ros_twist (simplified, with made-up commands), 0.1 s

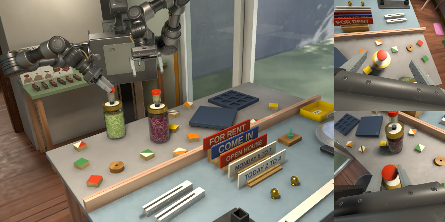R 455 -108 248, 20 66 -73, 96 -28 1, 39. L 527 66 324, 68 1 -74, 1 -100 0, 110. Base. Camera 1845 -126 737, -89 18 -41, 22 97 -6

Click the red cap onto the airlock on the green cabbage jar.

right_twist: {linear: {x: 0.000, y: -0.001, z: 0.031}, angular: {x: 0.00, y: 0.00, z: 0.00}}
right_gripper: {position: 0.027}
left_twist: {linear: {x: 0.000, y: 0.000, z: 0.000}, angular: {x: 0.00, y: 0.00, z: 0.00}}
left_gripper: {position: 0.110}
cmd_vel: {linear: {x: 0.000, y: 0.000}, angular: {z: 0.00}}
